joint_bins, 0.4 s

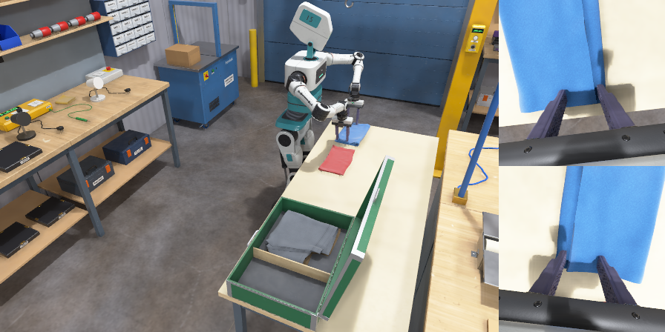R joints 76 41 -103 121 -115 68 -5, 358 -105 25, 7 14 -99, 100 0 7, 56. L joints 82 47 -110 122 -112 63 -10, 359 144 26, 7 -14 -99, -100 0 -7, 56. Torso joints 397. Base. Camera 842 -2290 1319, -40 72 -57, 89 46 -4

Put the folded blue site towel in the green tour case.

125 126 127 124 125 126 128 112 125 127 127 126 126 126 128 112 128 128 128 128
